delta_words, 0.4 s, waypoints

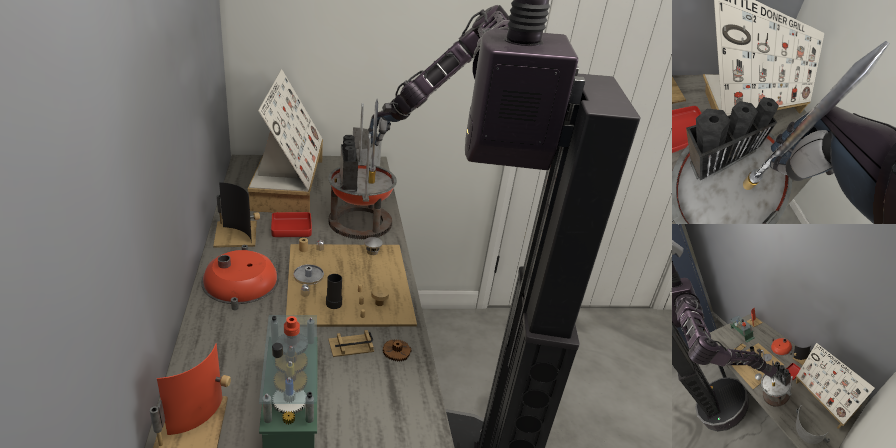R 136 697 1611, -20 97 -10, -50 -1 87, 0, tips 12 31 104, 20 47 106, 5 41 105, -8 37 47, -19 35 43. Base. Camera 983, 1 52 85, 100 -3 0

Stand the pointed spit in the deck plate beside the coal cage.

R down 1 open 3t500498500i500502500m500502500r500500500l500500500 B500500500
